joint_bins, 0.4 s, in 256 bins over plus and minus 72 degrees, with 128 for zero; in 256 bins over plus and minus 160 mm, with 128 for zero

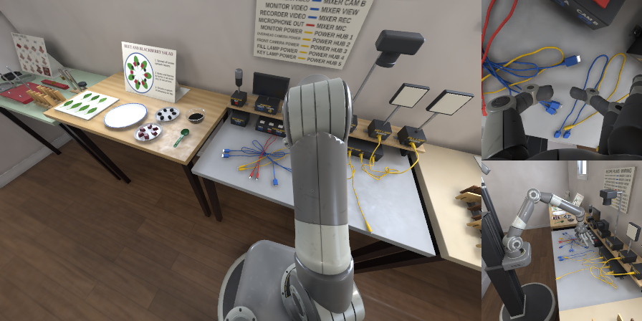R joints -33 36 -36 93 1 67 46, 645 56 74, 3 -8 -100, 32 -94 8, 28, tips 0 -27 158, 30 125 157, 0 24 160, -30 122 159. Torso joints 659. Base. Head 16 52. Camera 12 178 701, 59 17 -79, 28 -96 0

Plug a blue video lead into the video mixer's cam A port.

123 143 110 113 138 148 183 47 128 128 128 128 128 128 128 128 128 128 128 128 127 128 128 128 128 128
